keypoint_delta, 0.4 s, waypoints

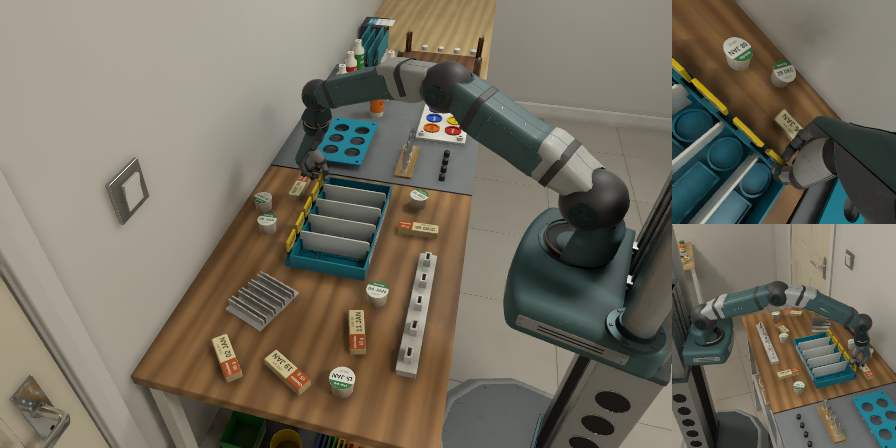R -41 808 1128, 52 85 -10, -82 53 24, 0, tips 17 45 122, 18 59 108, 6 44 74. Base. Camera 866, -1 65 76, 100 1 0

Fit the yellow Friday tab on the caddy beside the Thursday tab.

R500500500514491496485509504t508472505i500500500m500500500 B500500500
